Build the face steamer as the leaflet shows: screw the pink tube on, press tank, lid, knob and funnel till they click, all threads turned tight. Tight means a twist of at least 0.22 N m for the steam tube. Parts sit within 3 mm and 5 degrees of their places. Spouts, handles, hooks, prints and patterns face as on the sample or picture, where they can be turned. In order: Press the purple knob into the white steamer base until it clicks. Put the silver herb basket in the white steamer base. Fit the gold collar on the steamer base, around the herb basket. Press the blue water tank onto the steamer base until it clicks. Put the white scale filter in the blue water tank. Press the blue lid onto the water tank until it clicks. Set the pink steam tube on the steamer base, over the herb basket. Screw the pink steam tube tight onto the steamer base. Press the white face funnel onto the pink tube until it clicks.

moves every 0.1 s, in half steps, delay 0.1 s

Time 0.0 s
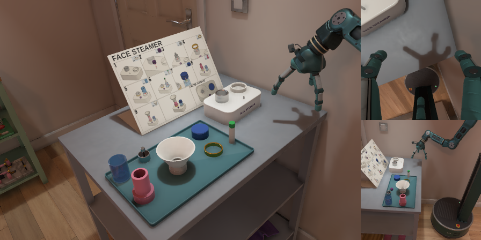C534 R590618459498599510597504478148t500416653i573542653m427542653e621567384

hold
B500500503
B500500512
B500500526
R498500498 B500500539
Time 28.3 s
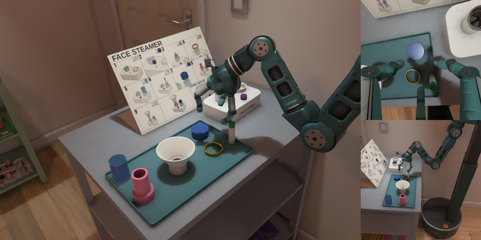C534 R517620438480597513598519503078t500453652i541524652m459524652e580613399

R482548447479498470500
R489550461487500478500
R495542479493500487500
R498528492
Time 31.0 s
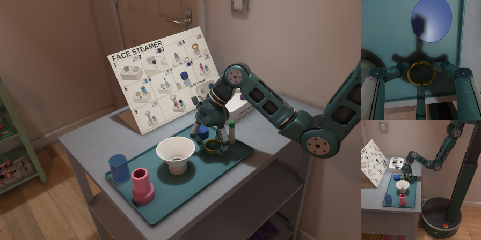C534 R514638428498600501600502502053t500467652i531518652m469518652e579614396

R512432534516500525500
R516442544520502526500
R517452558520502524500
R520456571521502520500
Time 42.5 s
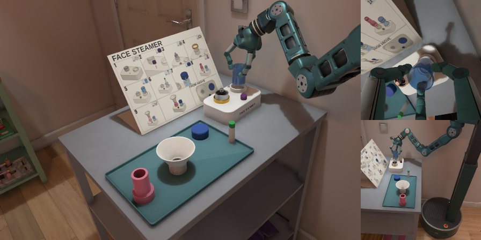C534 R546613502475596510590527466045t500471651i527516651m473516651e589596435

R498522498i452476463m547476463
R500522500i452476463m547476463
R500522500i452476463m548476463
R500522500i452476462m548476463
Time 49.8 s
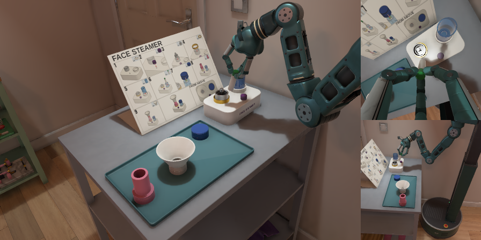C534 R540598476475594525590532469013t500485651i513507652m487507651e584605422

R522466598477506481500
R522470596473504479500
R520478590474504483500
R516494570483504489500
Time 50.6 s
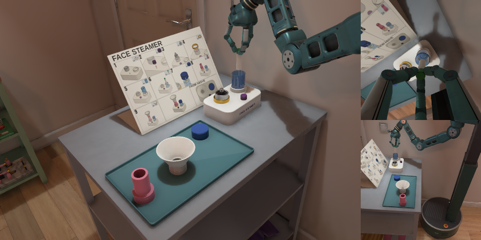C534 R546593502492600503591508460013t500485651i513507652m487507651e581582447

hold
R500512500
R500526502
R500540500
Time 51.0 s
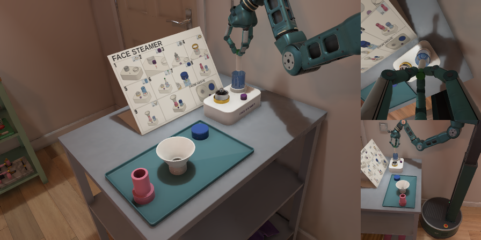C534 R546596502492600504591509460013t500485651i513507652m487507651e581583446

R500550500
R498554500
R500550500
R500538500
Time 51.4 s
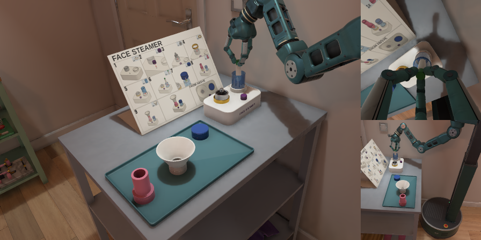C534 R546607502492600503591509460013t500485651i513507652m487507651e583589442

R500528500
R500522500
R500520498
R500520500
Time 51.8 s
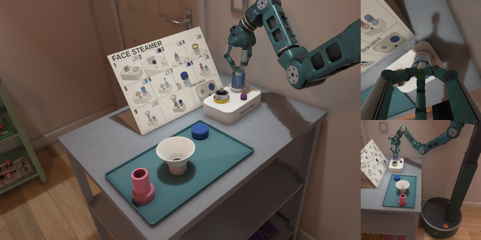C534 R546612502492600504591509460013t500485651i513507651m487507651e583591440

R500526500
R500528500
R500526500
R500524500
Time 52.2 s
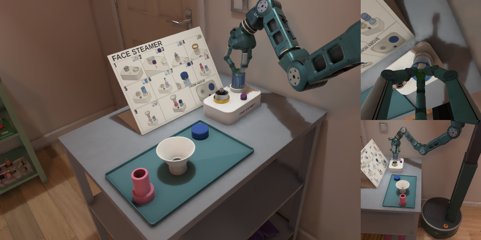C534 R546613502492600505591510461013t500485651i513507651m487507651e584592439

hold
hold
R498514500t500514493i481489488m519489488
R498506500t500500501i499500500m501500500
R498502500t500499500i501500500m499500500
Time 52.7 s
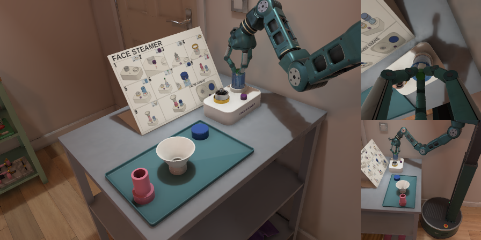C534 R546613502492600504591509460014t500485651i513507651m487508651e583592439

R500500500t500499500i501500500m499500500
R500498500t500498499i501501500m499500500
R500494498t500498499i502501499m499501499
R497474497502498502500t500490500i509505500m491505500
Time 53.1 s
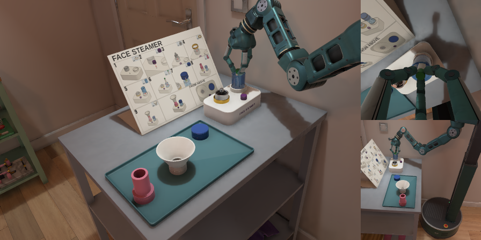C534 R546613502492600504591509460019t500482651i515509652m485509652e583591439

R491452488505496505500t500485501i514508500m486508500
R471454461512490510500t500481501i517510501m483510501
R452474435520486516500t500481501i517510501m483510501
R446498422525482519500t500484501i514508501m485508501
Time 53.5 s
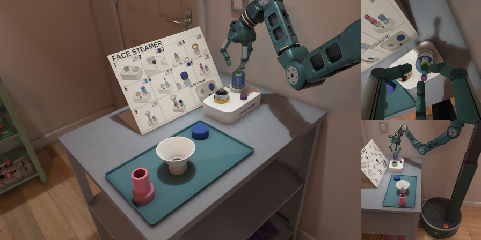C534 R542605497487599510593516466052t500464652i530517652m471517652e582595435

R443516421523480521500t500491500
R441530419517478519500t500496500i505503500m495503500
R441538421507476515500
R439544421502476510500
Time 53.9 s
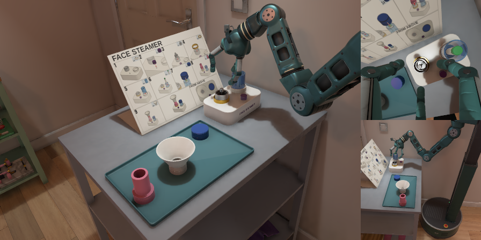C534 R529609480470593521593533484078t500452652i541523653m459524653e583606419

R437546422497476505500
R437548422489474496500
R440548423481474490500
R441550431480476486500
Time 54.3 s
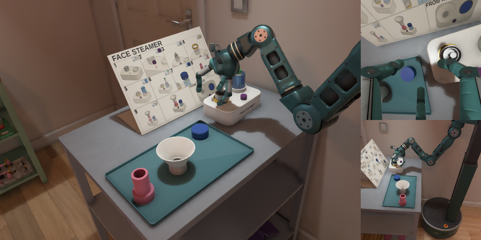C534 R515619463467594511594533500079t500452652i541524653m459524653e580609412

R449552440484480485500
R463548455490488492500
R479538472495492497500
R493522487
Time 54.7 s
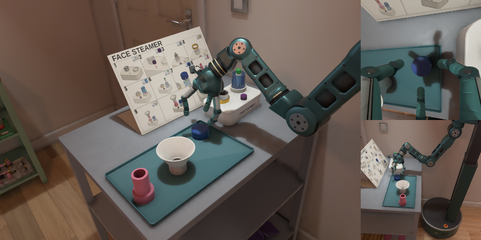C534 R506629451474597498596526509079t500452652i541524653m459524653e576609409

hold
hold
hold
hold
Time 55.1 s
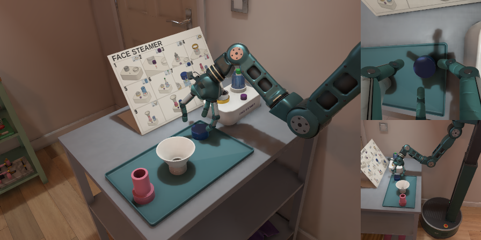C534 R505631450474597497596526510079t500452652i541524653m459524653e576609409

R500520500t500503500i497499500m503499500
R500540500t500505500i496497500m504497500
R500544502t500505500
R500536502t500505500i495497500m504497500
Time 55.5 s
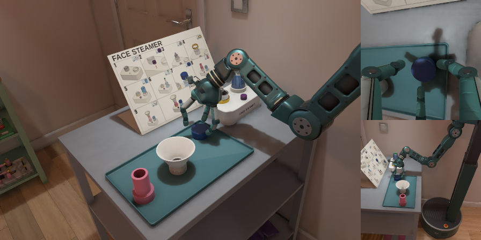C534 R505637450474597497596526510071t500456652i538522653m462522653e578610407

R502526500t500505500i495497500m505497500
R500518500t500505500i495497500
R500510500t500505500i495497500m505497500
R500506500t500505500i495497500m505497500
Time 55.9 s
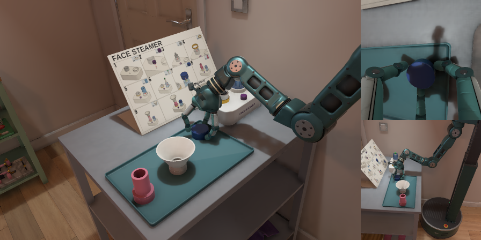C534 R505642450474597497596526510060t500462652i533519653m467519653e579611406

Rt500505500i495497500m505497500
Rt500508498i489494497m511494497
Rt500524490i470482484m530483485
Rt500538480i455474468m545474469
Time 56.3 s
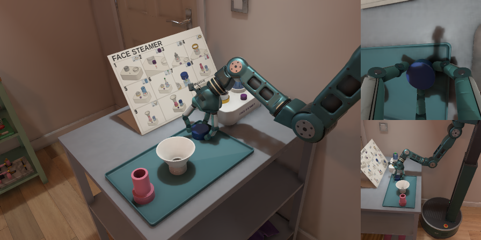C534 R505642450474597497596526510054t500465652i530518652m469518652e579611406

Rt500540477i453473463m548472463
R500498500t500539479i453473465m548473464
R500494500
R500472502
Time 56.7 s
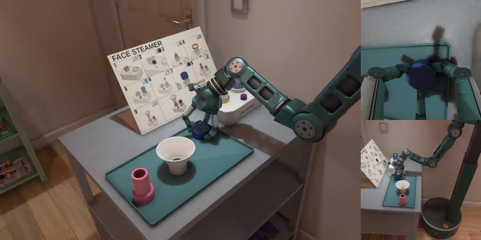C534 R505642450475597497596526510052t500467651i529517652m469518652e579611406

R506446507501504504500
R520426524506508507500
R536416541511512512500
R548420557514516515500
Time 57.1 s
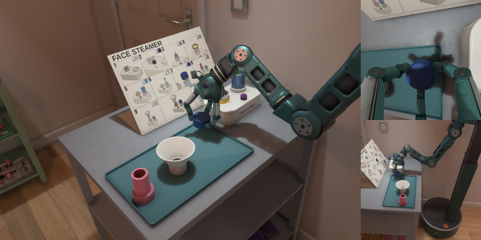C534 R509627455469595503595530506052t500467651i529517652m469518652e579610409

R556434567513516513500
R560444575512516508500
R561448579506518501500
R561452580502518498500
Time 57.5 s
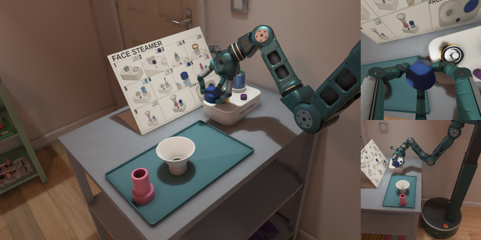C534 R522614471464592515593536497052t500467651i529517652m469518652e583608416

R562458582499518494500
R562460582492516490500
R562462584484514485500
R562468582482512484500
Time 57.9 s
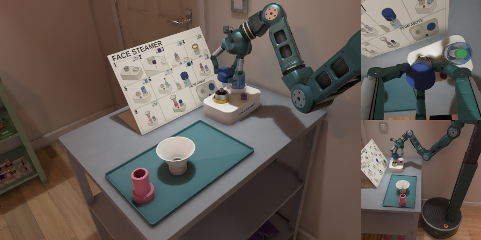C534 R536605489473595513594529483052t500467651i529517652m469518652e584599431

R558476577483510487500
R546492559488508492500
R529506537495506495500
R514508517i453474466
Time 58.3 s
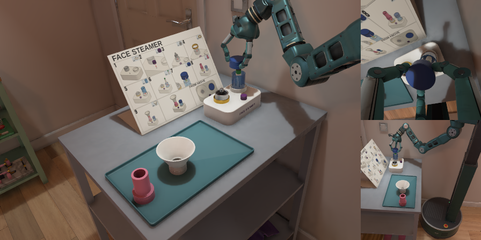C534 R546603502480598505595521475052t500467651i529517652m469518652e587589442

Ri453474466
Ri453474466
Ri453475466
R498502500i453475466
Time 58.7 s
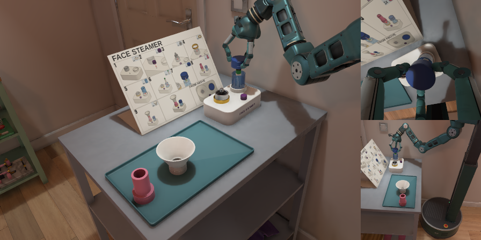C534 R546604502480598505595521475052t500467651i529517652m469518652e587589443

R498512500500500498500i453475466
R496520501499500496500i453475466
R496526501i453475466
R498526500i453475466
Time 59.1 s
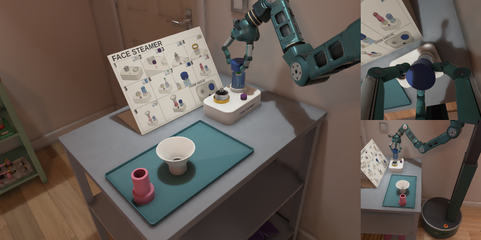C534 R546607502482598505595519475052t500467651i529517652m469518652e586590442

R500524500i453475466
R502522500i453475466
R502520500i453475466
R500520500i453475466
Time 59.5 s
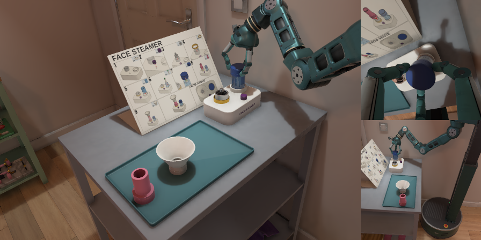C534 R546612502482598505595519475052t500467651i529517652m469518652e587592440

R500520500i453475466
R500522500i453475466m548473464
R498528500498500498500t500538480i453475466m548473464
R498534500i453475466m548473465
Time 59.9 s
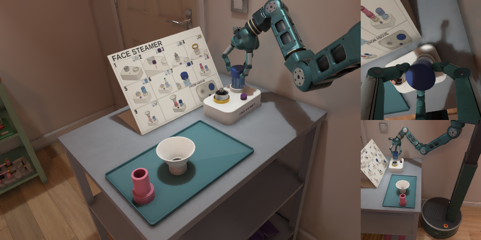C534 R546614502481598506595520475052t500467651i529517651m469518651e587592439

R498538500
R498538500
R498540500
hold
Rt500538479m547473466
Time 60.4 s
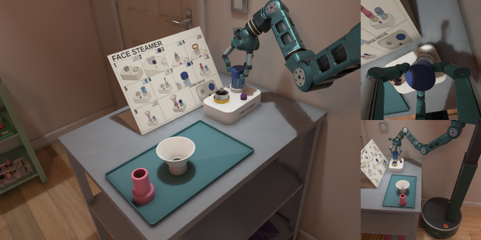C534 R546614502481598506595520475052t500466651i529517651m469518651e587593439

hold
R498536500t500530486i463479478m538478478
R498524500t500511497i486492496m515491496
R498510500t500500501i500500501m500500501
R496504501t500499500i501500500
R498500500t500499500i501500500m499500500
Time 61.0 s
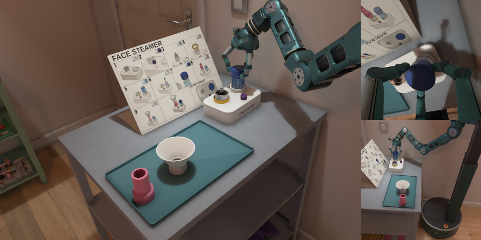C534 R546614503482598504595519475055t500465652i531518652m468519652e587592440

R498498498t500498500i501501500m499500500
R498492498t500494500i505503500m497502500
R494474493502498500500t500493500i506504500m496503500
R488454482502496502500t500495500i506503500
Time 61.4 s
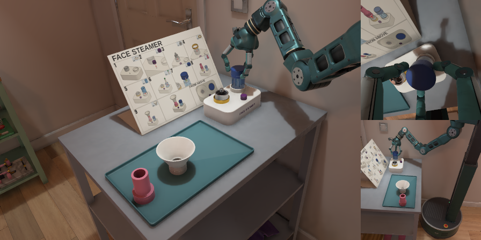C534 R546613502482598504595518475063t500461652i534520652m465520652e587592440

R469452456507494503500t500498501i503502501
R449460427511494504500t500499501
R439476409515492505500
R438488407518490508500i499499500
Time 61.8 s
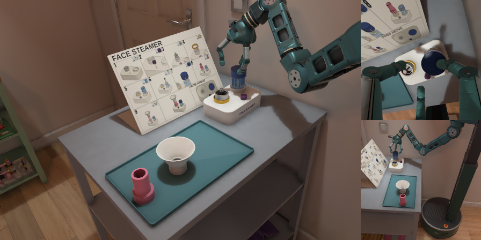C534 R538603491480597510595522480071t500457652i539522653m462522652e582596434

R439496409517490511500
R439500411517490511500
R439504411515488511500
R439506409511488512500
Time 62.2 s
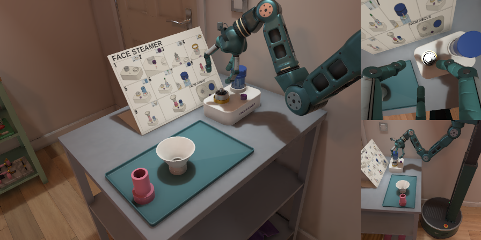C534 R524602472472593522595531491071t500456652i538522653m462522652e578605419

R439506409506486509500
R439506411503486503500
R437506414500486500500
R437506412498486498500
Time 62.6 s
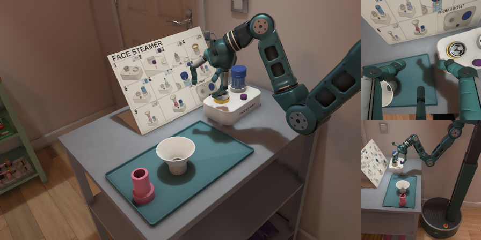C534 R511603453465591523594535502071t500456652i538522653m462522652e574609408

R437506412496484499500
R437506412495484497500
R437506412495484495500
R437504412494486491500
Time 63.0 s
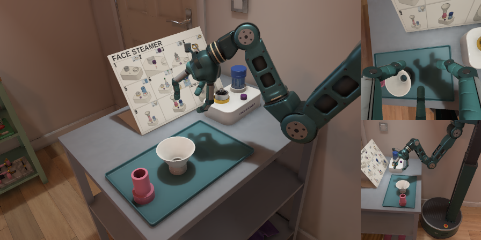C534 R497605433465592516594533512071t500456652i538522653m462522652e567608402

R437504414493486487500
R437504414490486482500
R435506414489488478500
R435508412490488476500
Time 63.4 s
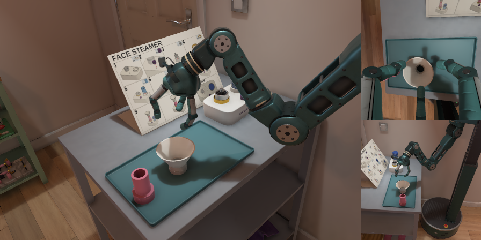C534 R483606414475596507595523520071t500456652i538522653m462522652e554602397

R435512412492488475500
R435516412494488475500
R438524418495490479500
R446532426496492484500
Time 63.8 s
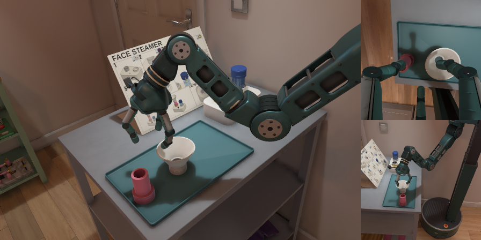C534 R470609395494600501596506527071t500456652i538522653m462522652e540592389

R464536449498494492500
R479536472500496498500
R492524490500498500500
hold
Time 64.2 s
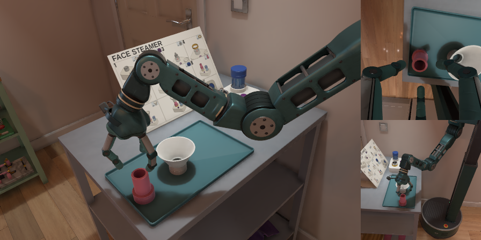C534 R463617385500600500595500531071t500456652i538522653m462522652e538589385

hold
hold
R502516500t500503500i497499500m502499501
R502530500500498500500t500505500i496497500m504498501
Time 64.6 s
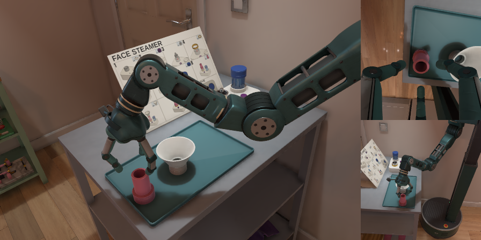C534 R463617385500600500595500531071t500456652i538522653m462522652e538590385

R500534500t500505500
R500528500t500505500i495497500m505497500
R500524500t500505500i495497500m505497500
R502520500t500505500i495497500m505497500
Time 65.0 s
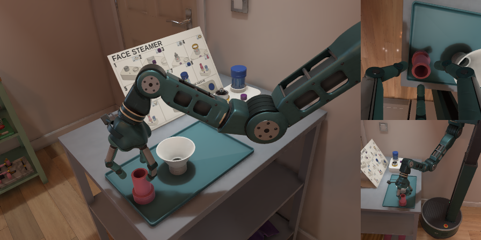C534 R463624385500600500595500532059t500463652i533519653m467519653e540592385

R502516500t500505500i495497500m505497500
R500514500t500505500i495497500m505497500
R500510500t500505500i495497500m505497500
R500506500t500505500i495497500m505497500
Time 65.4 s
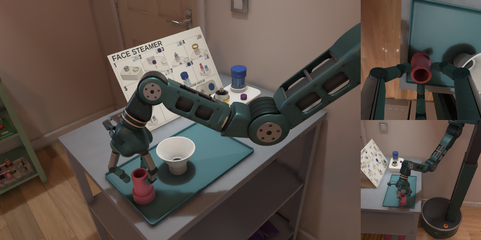C534 R463627385500600500595500532046t500469652i527516653m473516653e541593385

R500504502t500505500i495497500m505497500
Rt500501500i499499500m501499500
Rt500506497i492495496m509495496
Rt500512495i484491492m516491492
